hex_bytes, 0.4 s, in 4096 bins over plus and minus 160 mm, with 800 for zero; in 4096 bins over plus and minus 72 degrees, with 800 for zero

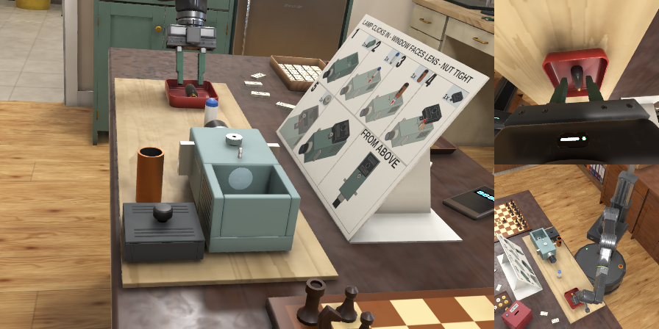R -85 392 1280, 9 91 -41, 98 0 22, 36. Base. Camera 443, 5 42 91, 99 -12 0

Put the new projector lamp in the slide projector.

4F97F77997BA9DF8E3A39800800800
